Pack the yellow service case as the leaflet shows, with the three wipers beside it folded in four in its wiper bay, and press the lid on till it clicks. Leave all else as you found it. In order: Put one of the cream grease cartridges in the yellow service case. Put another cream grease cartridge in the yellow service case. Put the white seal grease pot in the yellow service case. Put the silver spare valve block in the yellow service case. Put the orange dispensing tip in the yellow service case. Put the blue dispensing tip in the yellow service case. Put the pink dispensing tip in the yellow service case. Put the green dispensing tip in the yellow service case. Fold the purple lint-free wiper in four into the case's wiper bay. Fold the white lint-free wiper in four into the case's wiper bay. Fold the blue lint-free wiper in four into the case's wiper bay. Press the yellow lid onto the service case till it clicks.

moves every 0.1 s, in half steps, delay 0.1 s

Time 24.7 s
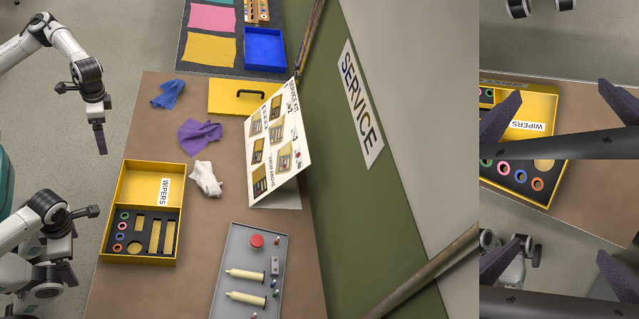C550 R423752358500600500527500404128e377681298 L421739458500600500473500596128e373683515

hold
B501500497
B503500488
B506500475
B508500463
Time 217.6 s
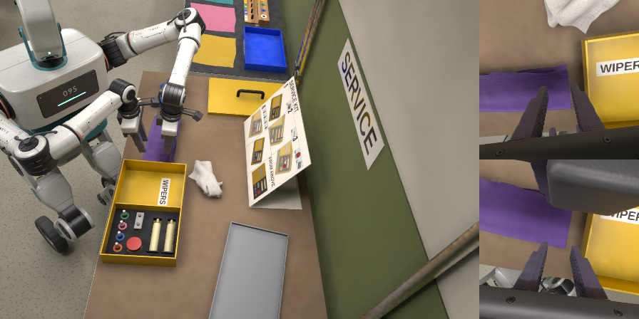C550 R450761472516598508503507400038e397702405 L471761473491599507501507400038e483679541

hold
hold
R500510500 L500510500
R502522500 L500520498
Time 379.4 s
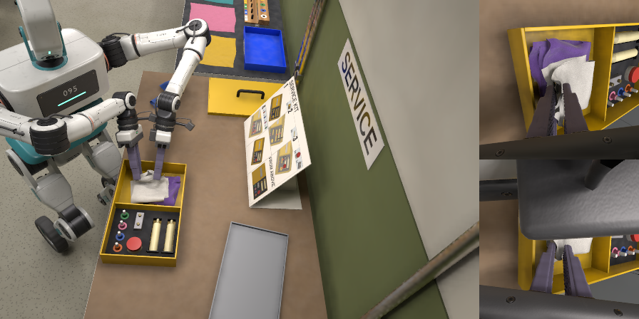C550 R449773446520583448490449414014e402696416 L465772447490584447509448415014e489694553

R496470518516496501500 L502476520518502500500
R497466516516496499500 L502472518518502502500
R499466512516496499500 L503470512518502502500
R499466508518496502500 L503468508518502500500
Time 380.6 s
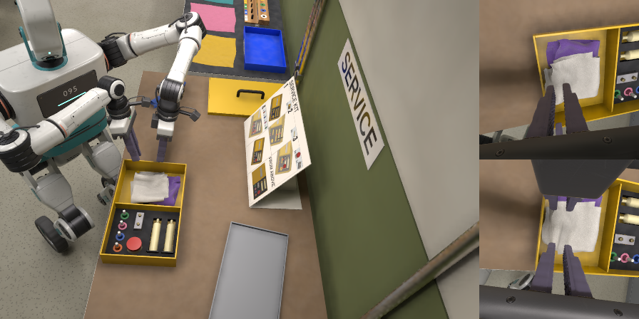C550 R449752451522597487500487401014e389693399 L468752453487598486505487401014e483680536

R504468498516498499500 L512468501514502499500
R504470498514498499500 L512470501514502501500
R502478498510498501500 L510478501512502501500
R500486500506498501500 L506486501
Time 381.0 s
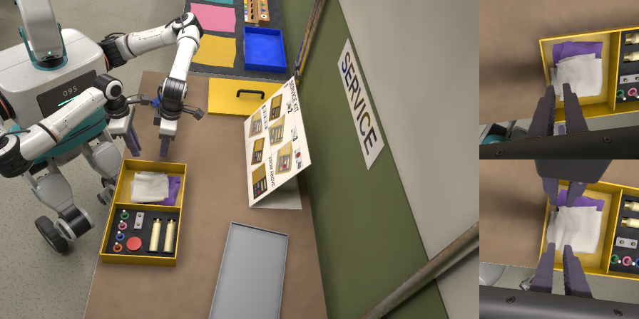C550 R449745451523597499502498400014e386694396 L470745453486599497503498400014e481678530

L502494500504500500500
hold
R502500500
hold
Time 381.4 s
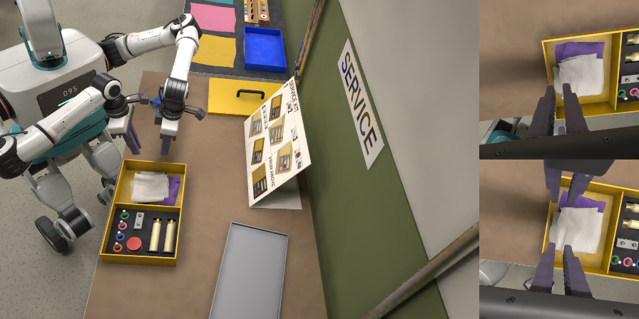C550 R449744451522597501503500400014e386694396 L471744453486599500503500400014e480678528

R500500500
B500500506
B500500516
B500500529
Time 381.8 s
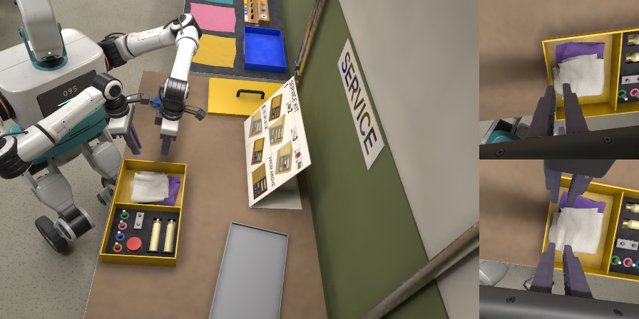C550 R450744452522597501504500400014e388694396 L471744454486599500504500400014e480678531

L502500502 B500500540
R502500502 B500500550
L502500502 B500500558
B500500565
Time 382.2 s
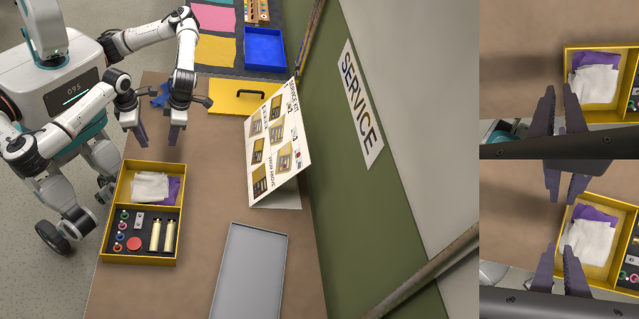C550 R456744463522597504517500401014e403694401 L477744468486599498517500401014e475678547

L500498502 B500500571
B500500575
R500500502 B500500577
B500500578
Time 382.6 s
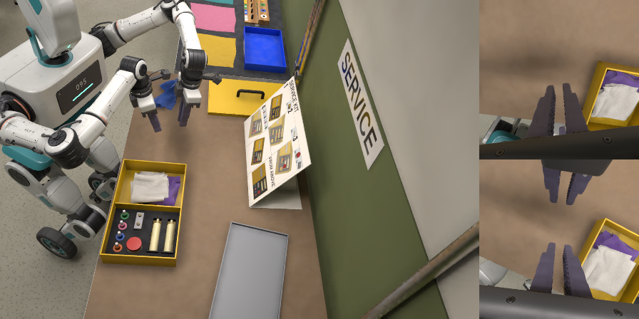C550 R463744481521597508535500406014e420694408 L482744490487599495535500406014e466678565

L500500500500500498500 B500500576
B500500572
B500500567
B500500561
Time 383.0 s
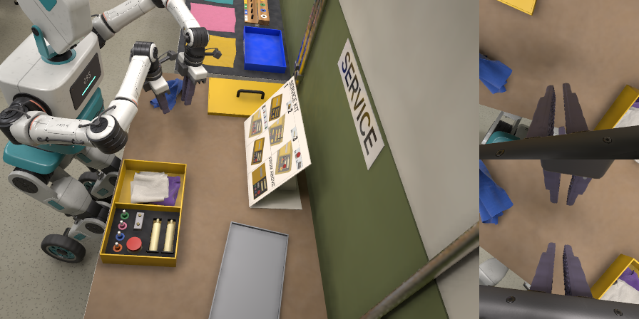C550 R465744507518597513558500418014e445694427 L482744520490599492558500419014e446677590

R500500498 B500500552
B500500542
L500500498 B500500532
B500500520
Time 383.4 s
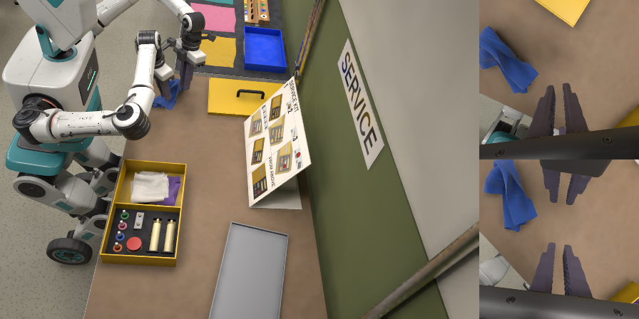C550 R464744521516597515569500428014e454694438 L478744537491599491569500428014e433677600

R500500498 L500500498 B500500509
L500500496
hold
hold
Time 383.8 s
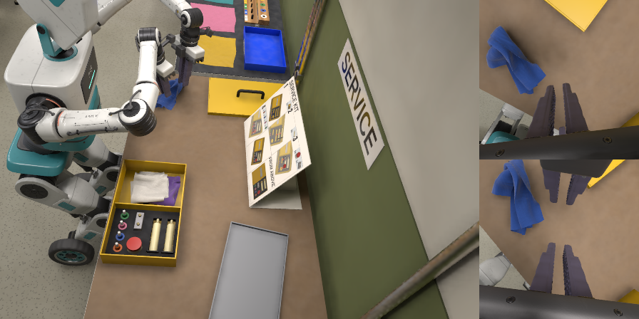C550 R463744524516597516571500429014e456694439 L478744540491599490571500430014e432677601

hold
R500500496500504502500 L500502500
R499498492499510506503 L498504500500498500503
R499498486499520510500 L496508502502496498500
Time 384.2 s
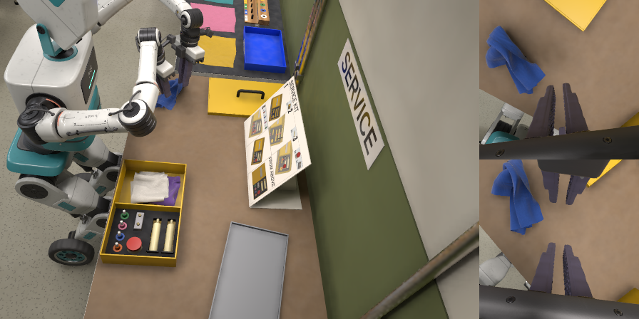C550 R463744523515598515569501428014e455694439 L478744540491599491571500430014e432677601

R500498480497528512506 L496510504502494498505
R498496476497532514500 L494510503502494498500
R498496476497532516500 L494510503502494500500
R498496476499532516500 L496512504502494500500
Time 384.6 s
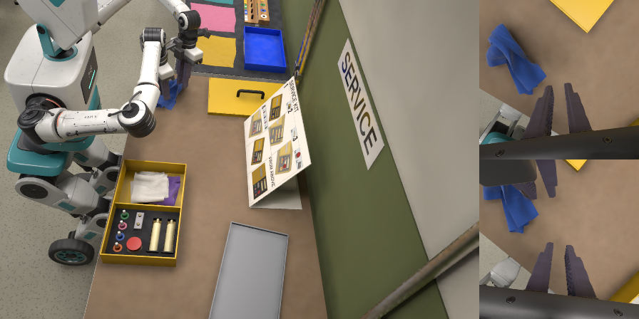C550 R463743519508599511553505415020e455693438 L476746540493599492574500433019e431677602

R498496478499532516505 L496514504502494498504
R496496478497534516500 L494512503502494498500
R496496478496534518503 L494512505502494498503
R498496476496532518500 L496512504500494498500
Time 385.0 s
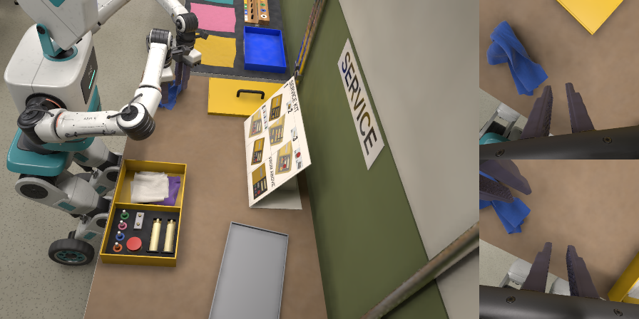C550 R462742514499600509529509405028e455694436 L475749541494600493577500437026e431677603

R498496476497532516500 L496512504500494498500
R498496478499532516500 L494512503502494500500
R498496478499534516505 L494512503502494500504
R498496478497534516500 L494512501502494498500
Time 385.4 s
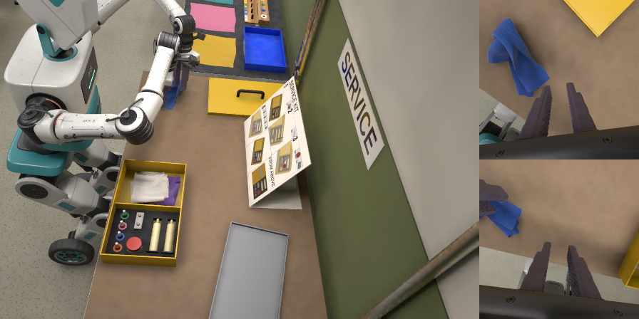C550 R462741509488599509503510401033e455694432 L474751542495600494580500440030e430677604

R496496480497532516500 L494512503502494498500
R496494480497532516500 L494512505502494498500
R498494478497532516505 L496512504502494498504
R498496478499532516500e494498475 L496510504502494498500
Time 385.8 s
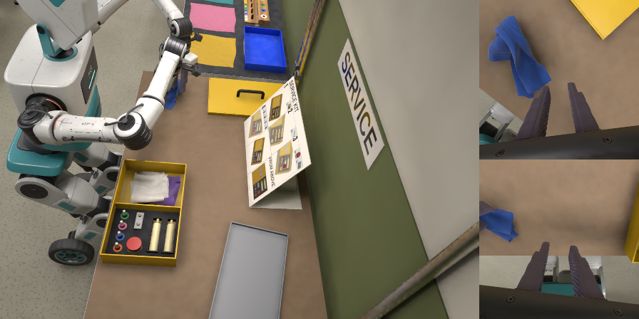C550 R461740503478597511475506403038e454696427 L473754543497600495583500444034e429677605

R498496480499532516500 L496510504502494500500
R498494482501532516500 L494512503502494500500
R497496484503532514500 L494514503502494498503
R495498484509532511500 L494512503502494498500
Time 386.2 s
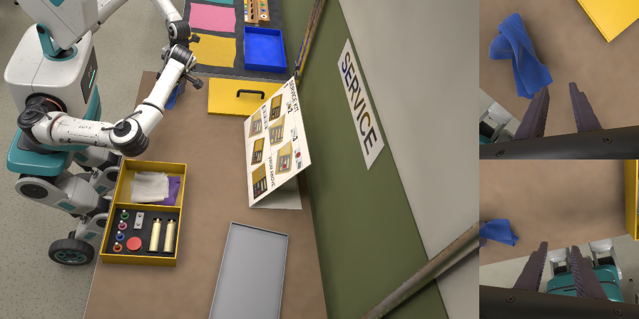C550 R461739500471594517454502411038e453696422 L472757544497600496585500448037e429677605

R495498488515532509503 L494512501
R495498488517532510500 L496512502502496500500
R495498488517530510500 L496512504500494500500
R495498488517530508500 L494512501500494500500
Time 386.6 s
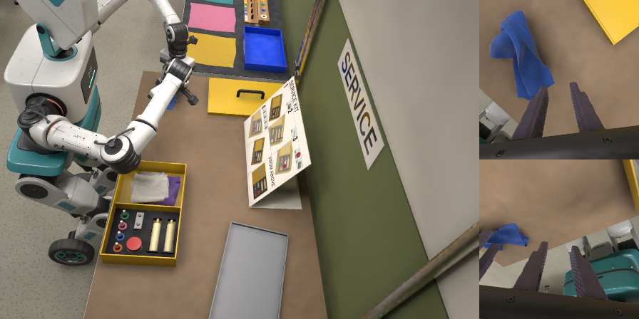C550 R459738496471588537432507427041e448701407 L470760544498600497588500452037e429678606

R497500490519530508500 L494512501
R497498488519530508500 L494512501502496500500
R497498488517532510500 L496514504502494498500
R497498488517532510500 L496512502
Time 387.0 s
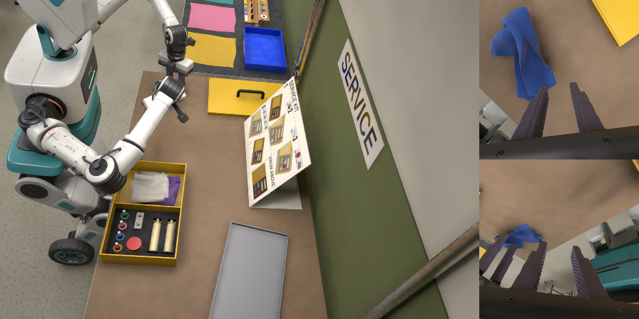C550 R459738494477580555416512447041e439707394 L469762545499600498589500455037e429678606

R499498486517530508500e450514447 L494512501500496500500
R499498486517530508500 L494512501500494500500
R497496486517530508500 L494512503
R499496486517530508500 L496512504502496500500
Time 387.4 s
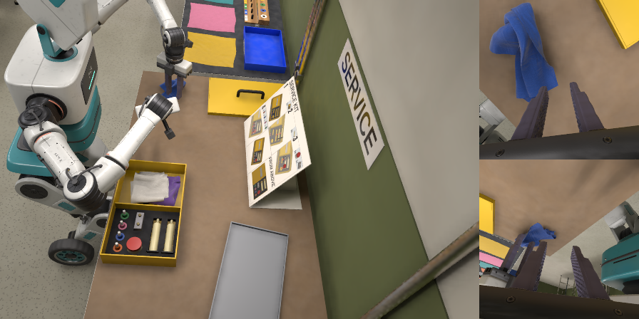C550 R458738491487571569406512470041e428710383 L468765545499600498591500458037e428679607

R499498486519532510500 L496514502502496500500
R499498484519532510500 L496512502500496500500
R499496484517530508500 L494512501500496500500
R501496484517530508500 L494512503502494500500
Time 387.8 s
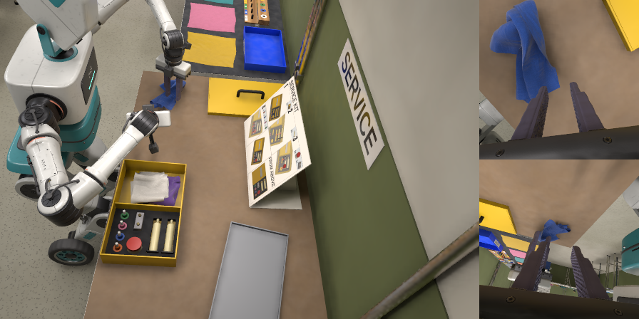C550 R458737487501560580401509494041e414714375 L467768546499600499592500461037e429679607

R501498484517530508500 L494514501502494500500
R501498484517530508500 L494512501500496498500e498494498
R501498484515528507500 L496512502500496498500
R501498488512520505500 L498508502
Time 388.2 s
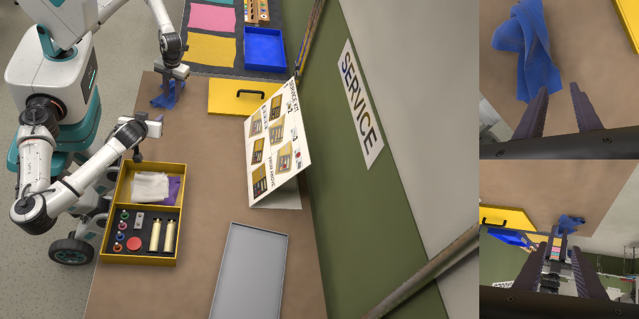C550 R459736484517550585402503518041e400716370 L466770546500600500593500464037e429678607

R501500492508512505500 L498506502
R500500496504506502500
hold
hold
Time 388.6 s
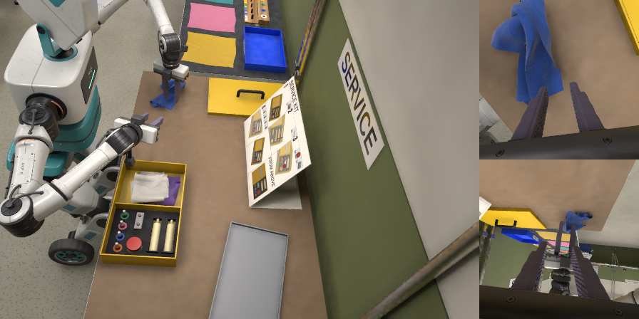C550 R459736483521547586403500524041e396716369 L465771546500600500594500465037e429679607

hold
L500504500
L500510500
L498520500502500502500
L498526500
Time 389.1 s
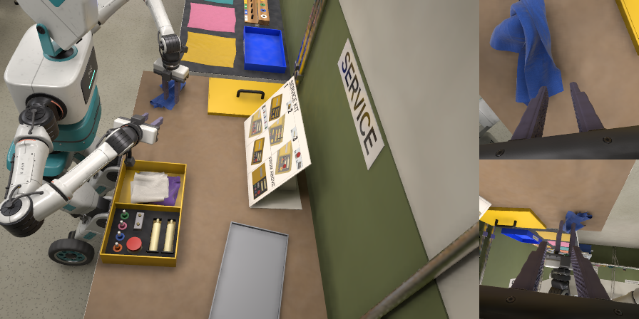C550 R459736483521547586403500524041e396716369 L465773546500600500594500465037e429679607

L500528500500500502500
L500526500500500502500
L498522500
L498514500502500502500
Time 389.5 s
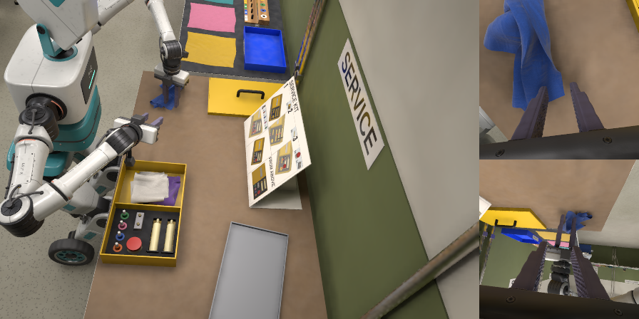C550 R459736483521547586403500524041e396716369 L465779546498600501594502465037e432682606

L500506500
hold
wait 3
L500506500
L500512500
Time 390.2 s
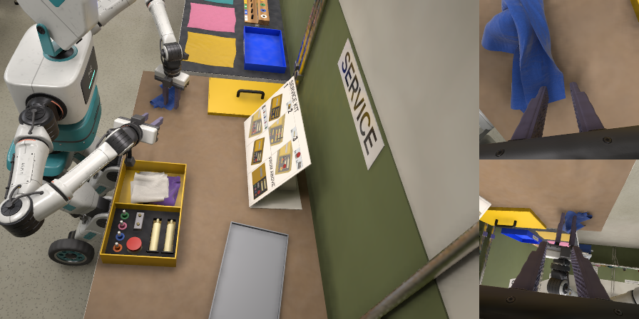C550 R459736483521547586403500523041e396716369 L465780546497600501593503465037e433682605

L500516500
L500514500
L500510500
L500508500
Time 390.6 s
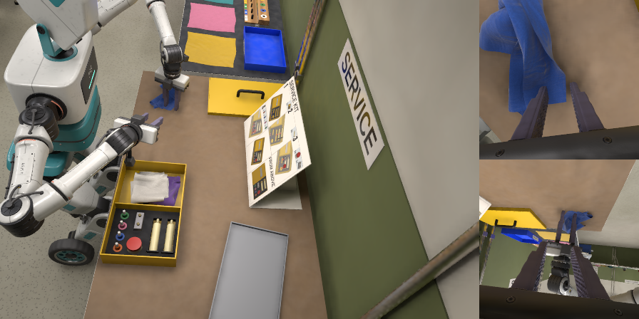C550 R459736483521547586403500523041e396716369 L465782546497600501593503465037e433683605

L498506500
L500504500498498500463
L500504500
hold
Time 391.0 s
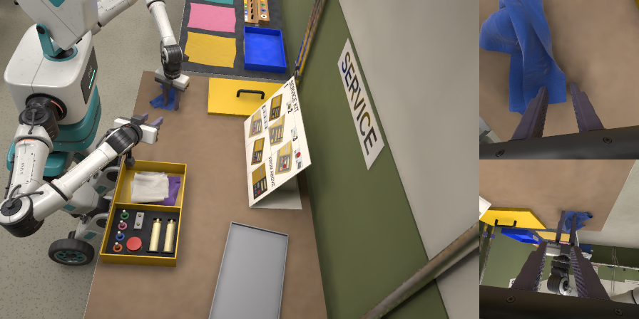C550 R459736483521547586403500523041e396716369 L465782546497600501594503465037e433683605

L500504500500500498500
hold
hold
hold
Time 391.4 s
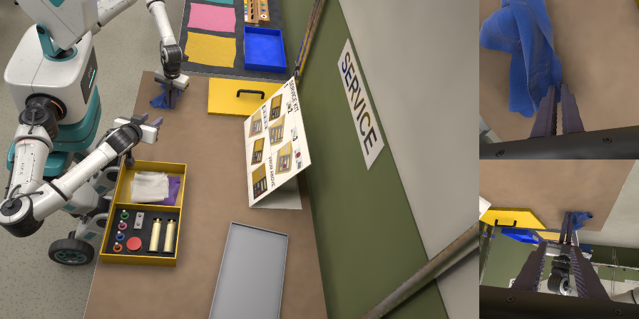C550 R459736483521547586403500523041e396716369 L465782546497600501594503465002e433683605

hold
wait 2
L502496500
L502484500498500500500
L502462500496500500500
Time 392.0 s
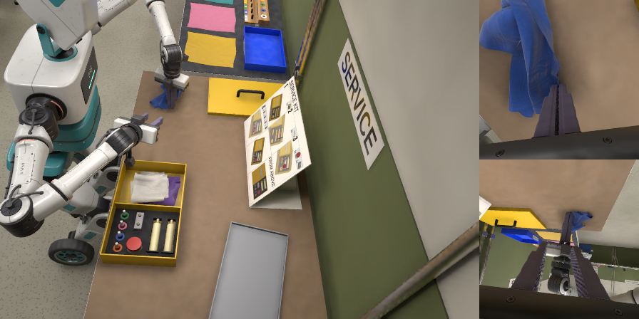C550 R459736483521547586403500523041e396716369 L465781546498600501594503465002e433683605

L502446502494500497500
L502438502494502497500
L502436500496502500500
L502434500496500502500
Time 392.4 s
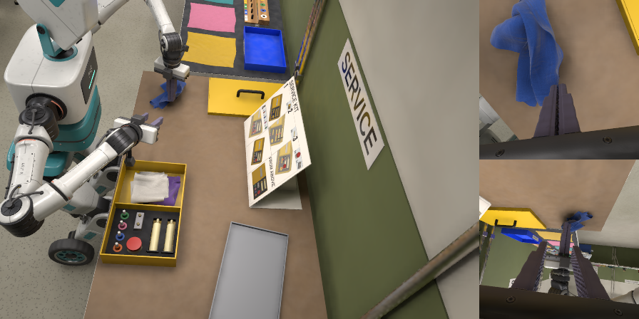C550 R459736483521547586403500523041e396716369 L466768547499600497593500464002e427679609

L502434498496500502500
L504436498494500501500
L504436498494500503500
L504436498496500504500
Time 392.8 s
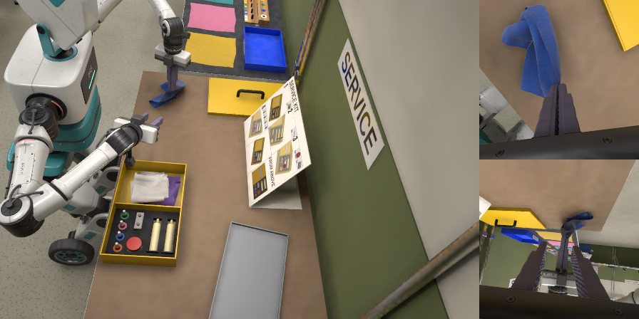C550 R459736483521547586403500523041e396716369 L466754546497600492593500465002e424677611

L504436498496500502500
L504436498496500502500e486480495
L504436498494500501500
L505436494494500503500
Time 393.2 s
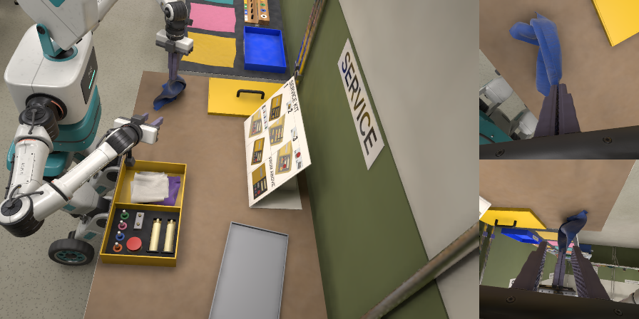C550 R459736483521547586403500523041e396716369 L467739546496599489594500465002e421673611

L505436492
L505436488496500502500
L505438484494500501500
L506438482494500501500
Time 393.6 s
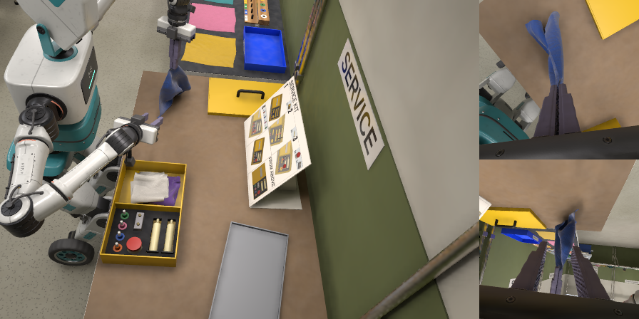C550 R459736483521547586403500524041e396716369 L468725543494599484594500465002e421670608

L506438480496500502500
L506438480496500502500
L508438483494500503500
L508438483494500503500
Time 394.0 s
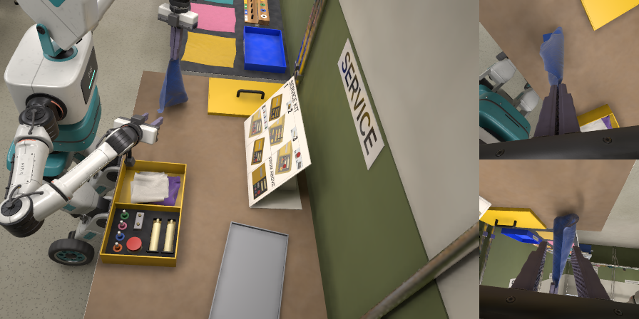C550 R459736483521547586403500524041e396716369 L469713540493598481594500465002e421667603

L506438480494500501500
L506440480494500501500
L506444482
L505460488496500502500
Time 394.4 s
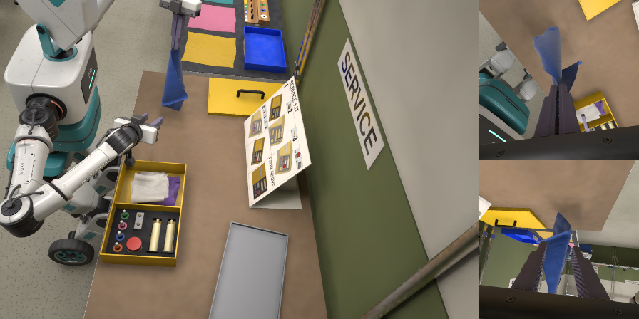C550 R459736483521547586403500524041e396716369 L471700536491597477594500465002e423664597

L503474492
L500488496
L500496498
hold
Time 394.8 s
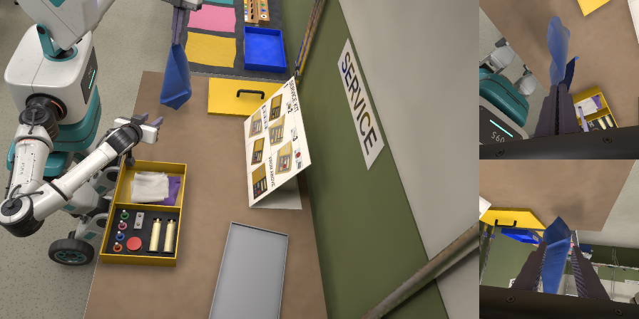C550 R459736483521547586403500523041e396716369 L471695534491597476594500465002e424663592

hold
hold
hold
hold
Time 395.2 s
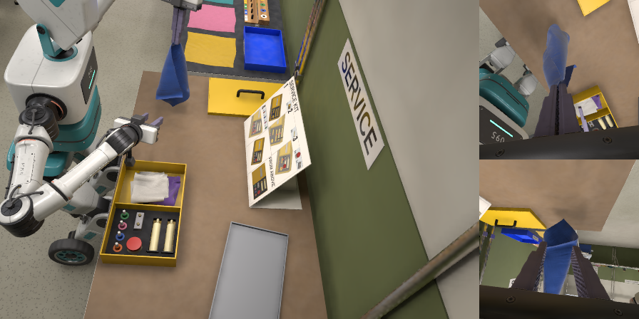C550 R459736483521547586403500523041e396716369 L471695534491597476594500465002e424663592

hold
hold
hold
hold
